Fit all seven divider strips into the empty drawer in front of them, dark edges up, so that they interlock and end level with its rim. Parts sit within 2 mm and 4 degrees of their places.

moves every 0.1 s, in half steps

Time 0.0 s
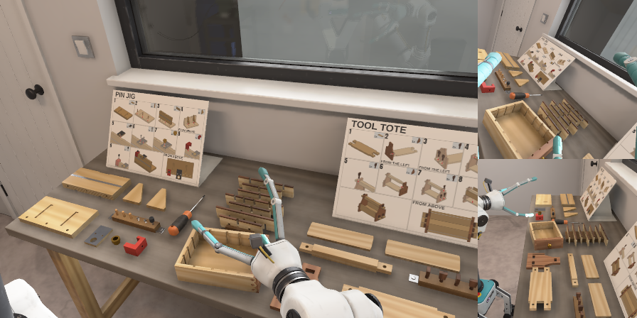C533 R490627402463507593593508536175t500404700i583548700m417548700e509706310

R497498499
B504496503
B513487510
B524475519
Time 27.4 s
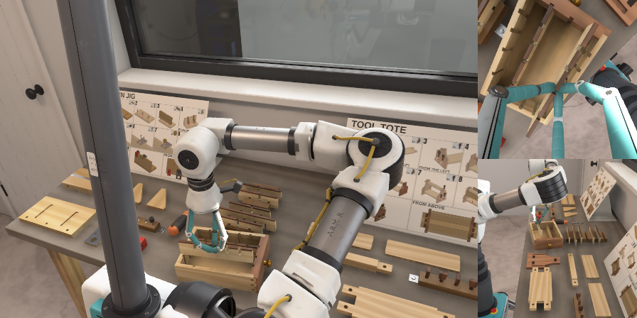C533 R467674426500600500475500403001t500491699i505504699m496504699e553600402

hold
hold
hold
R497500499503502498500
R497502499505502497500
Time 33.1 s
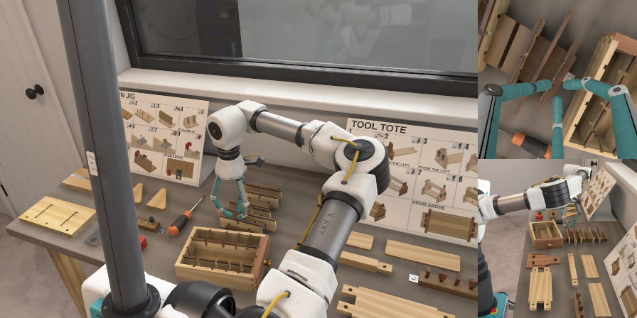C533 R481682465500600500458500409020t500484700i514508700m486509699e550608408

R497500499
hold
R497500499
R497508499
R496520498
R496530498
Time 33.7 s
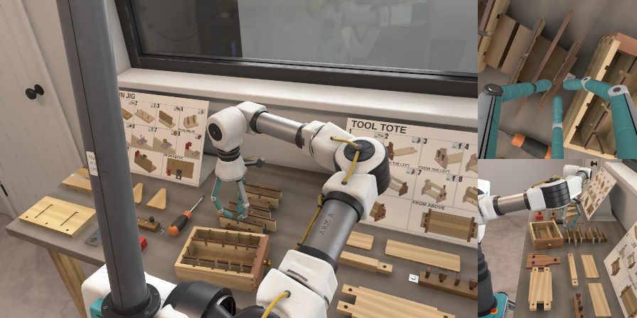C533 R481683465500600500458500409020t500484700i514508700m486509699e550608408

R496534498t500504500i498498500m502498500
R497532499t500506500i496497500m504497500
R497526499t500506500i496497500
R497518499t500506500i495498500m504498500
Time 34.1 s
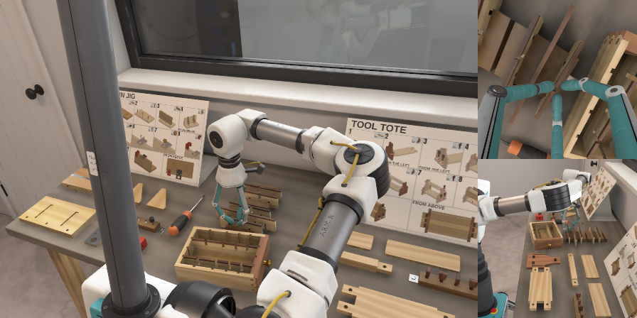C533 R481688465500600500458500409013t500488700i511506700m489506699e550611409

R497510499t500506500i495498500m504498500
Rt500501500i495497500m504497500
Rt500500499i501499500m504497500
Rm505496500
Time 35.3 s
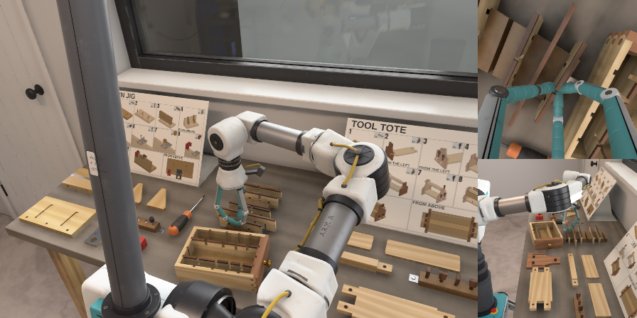C533 R481689465500600500458500409001t500491699i505504699m496504699e550611409

R497424495502496499500
R495400489502486499500
R487402468500450500500
R478422441499410498500
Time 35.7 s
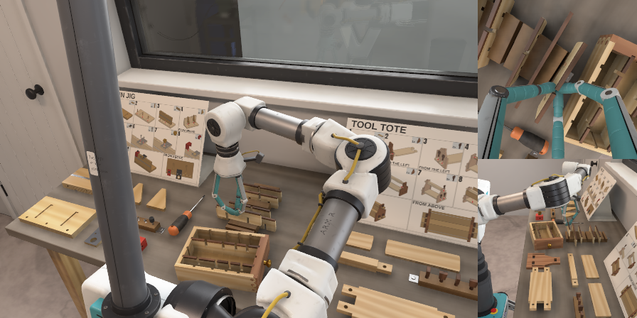C533 R481677464500600501465501406001t500491699i505504699m496504699e550606407

R471454422499378498500
R469476411499362498500
R467490408500356500500
R467496408498354501500e519520493
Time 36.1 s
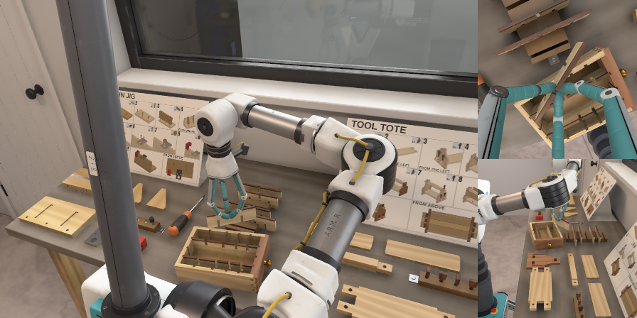C533 R476671451500600501532500405001t500491699i505504699m496504699e552606405

R468500409498356501500e516520495
R470504413497362499500
R474514427500384500500i486492493m511493495
R480520444500410500500
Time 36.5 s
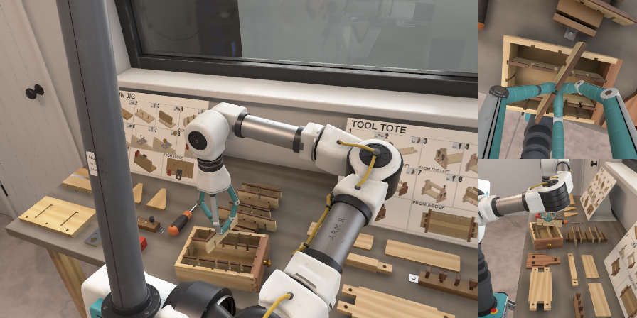C533 R472672438500600500588500452001t500491699i504504699m496504699e554608405

R485518464500444500500i487491494m512491494
hold
hold
hold
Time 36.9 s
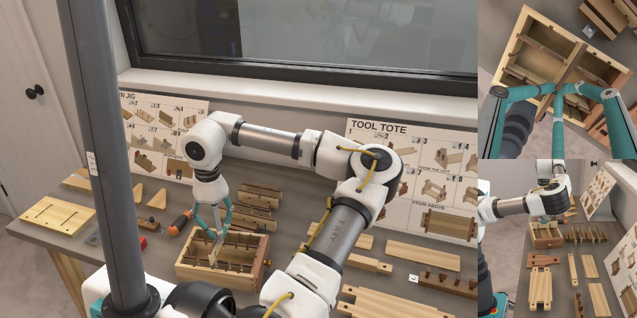C533 R471674434500600500597500474001t500491699i504504699m496504699e554611405

hold
hold
R497504499501498497500
R497510499502496496500
R496514500
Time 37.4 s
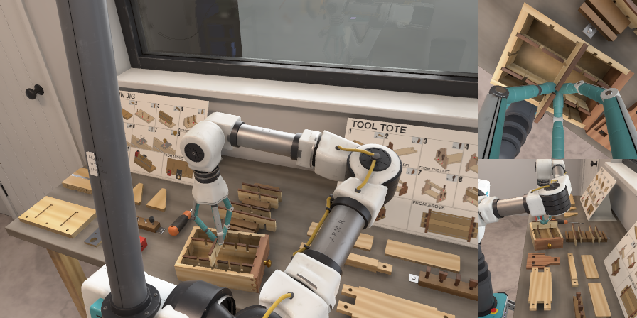C533 R471675434501600500597499475001t500491699i504504699m496504699e554611406

R496514500
R497514499
R496512498
R496512498
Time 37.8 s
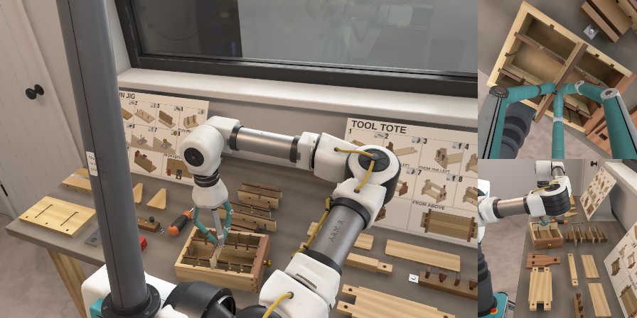C533 R471678434502600501597499476001t500491699i504504699m496504699e554612406

R497510499
R497512499
R497510499
hold
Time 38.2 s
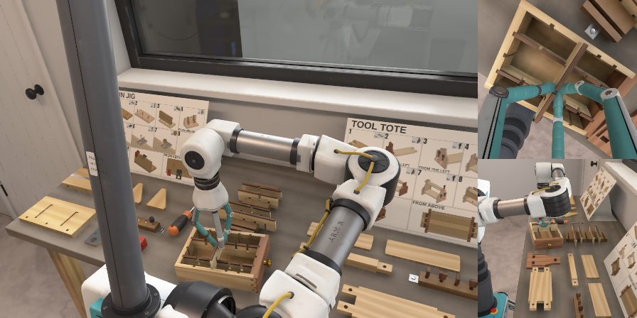C533 R470680434501600501597499476001t500491699i504504699m496504699e554613406

R497502499
hold
hold
R497504499
R499508498
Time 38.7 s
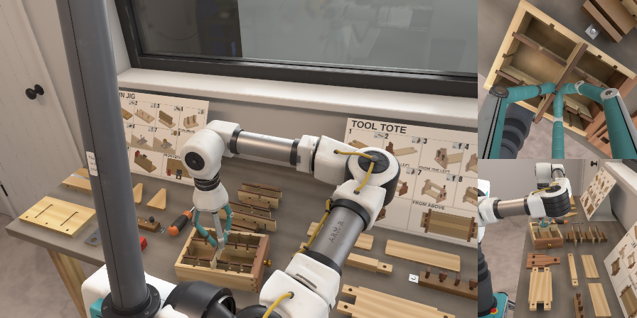C533 R470680434501600501597499476001t500491699i504504699m496504699e554614406

R499514498
R499518498
R497522499
R497524499
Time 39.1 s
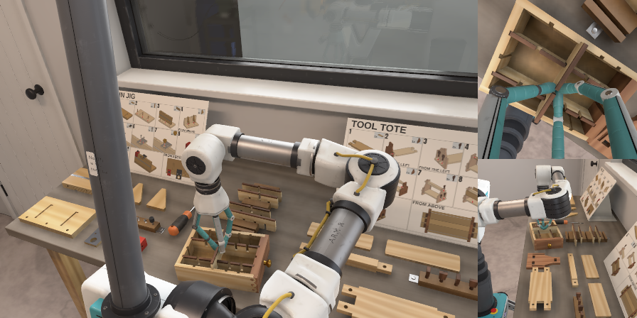C533 R471683434501600501597499476001t500491699i504504699m496504699e554615407

R497524499
R497524499
R496520498
R496518498t500509497i491493496m509494496
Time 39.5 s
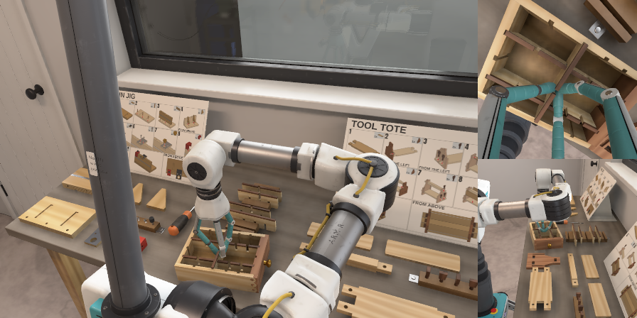C533 R471687434501600501597499476001t500491699i504504699m496504699e554617407

Rt500503499i497498499m503498499
R497506499t500499500i501500500m499500500
Rt500499500i501500500m499500500
Rt500499500i501501500m498501500
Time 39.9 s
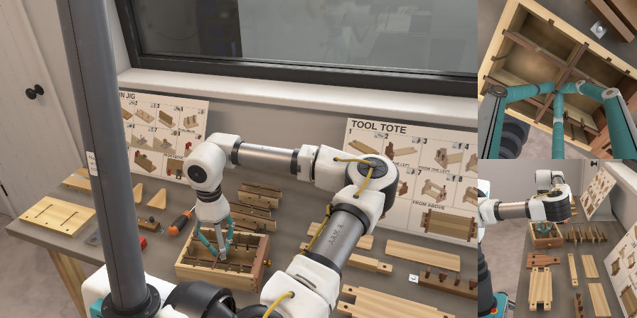C533 R470688434501600501597499476005t500489700i506505699m494505699e554618407

Rt500498500i502501500m498501500
Rt500496500i505502500m495502500
Rt500495500i506502500m495502500
Rt500498500i504501500m496501500
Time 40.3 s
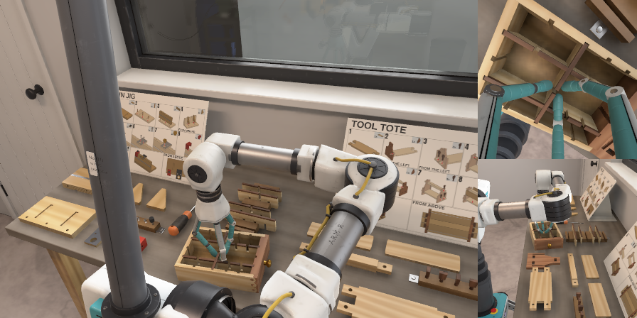C533 R470688434501600501597499476015t500484700i511507699m489507699e554618407

Ri502500500
Rt500501500m499500500
Rt500501500
hold
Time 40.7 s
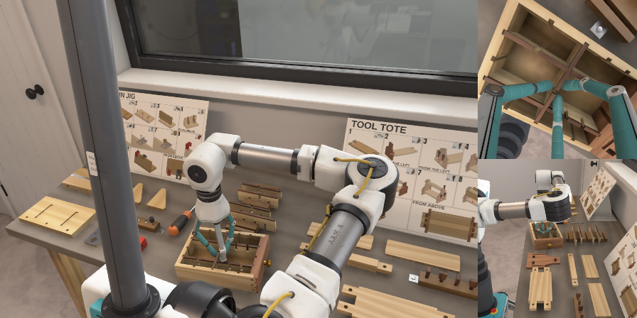C533 R470688434501600501597499476016t500485700i512507699m488507699e554618407

hold
hold
R497480499t500498500i502501500m498501500
R499460503500496500500
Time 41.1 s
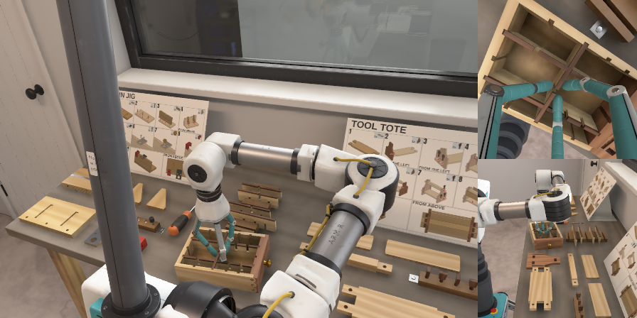C533 R470688434501600501597499476016t500485700i512507699m488508699e554618407

R509442523500480500500
R520438549499458498500
R534452580499434498500
R546470603497414499500
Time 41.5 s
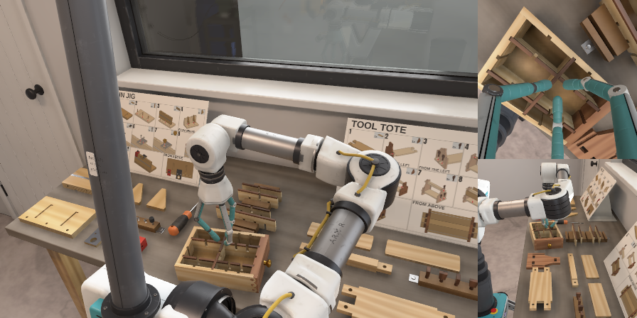C533 R473680439501600501600499493020t500484700i514508699m486508699e554615406

R553486615498404501500e502518503
R557496620498398501500e497518507
R558498622500396500500
R555500621500394500500
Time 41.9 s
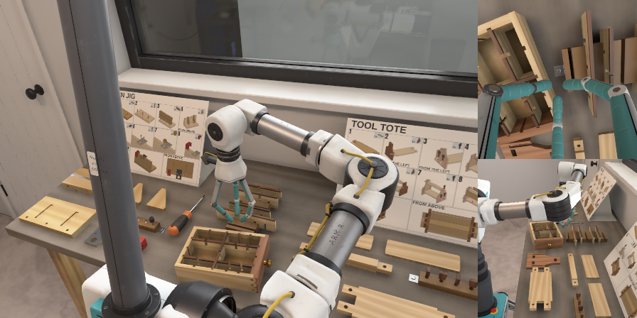C533 R483678460500600500587500550020t500484700i514508699m486508699e554618407

R554502619500396500500
R551508612500402500500
R542516592502420499500
R531524566502440499500
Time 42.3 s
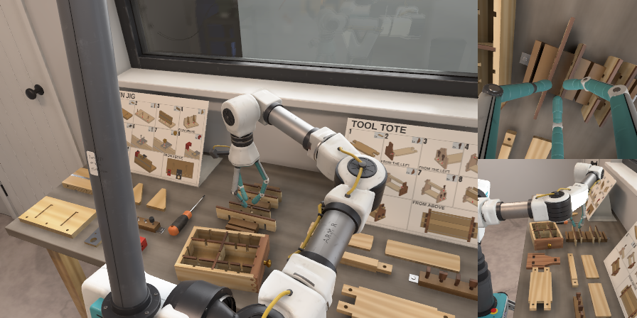C533 R491680477500600499552501585020t500484700i514508699m486508699e550620411

R517520539502464499500
hold
hold
hold
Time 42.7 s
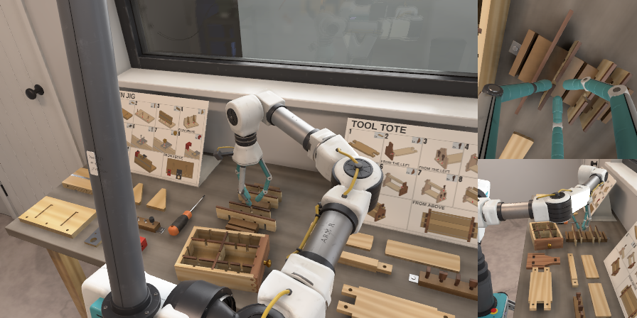C533 R493682480500600499542501591020t500484700i514508699m486508699e548622412

hold
hold
R497508499
R497518499
R497530499
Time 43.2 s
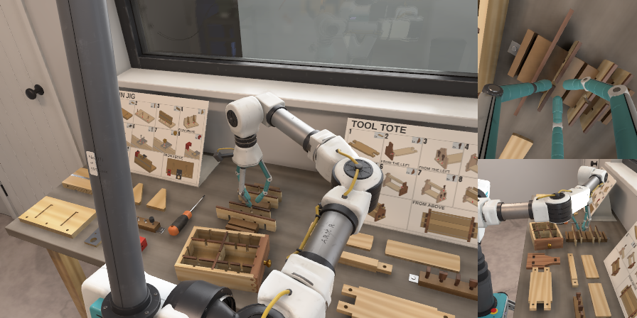C533 R493683481500600499542500591020t500484700i514508699m486508699e549622412

R497536499t500503500i498499500m502498500
R496532498t500505500i496497500m504497500
R498526497t500505500
R498516497t500505500i496497500m504498500
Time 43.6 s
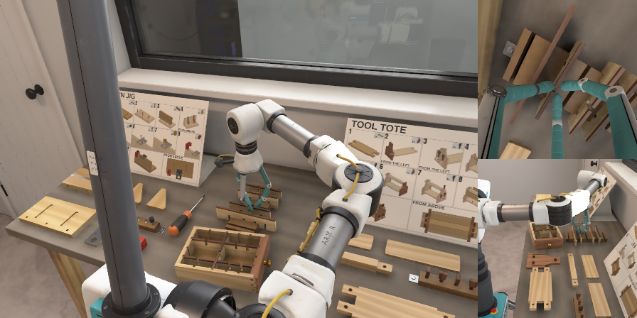C533 R493688481500600499542500591011t500488700i511506699m489506699e549625412

R499510498t500505500i496498500m504498500
Rt500501500i496498500m504498500
Ri500499500m504497500
Rm504496500
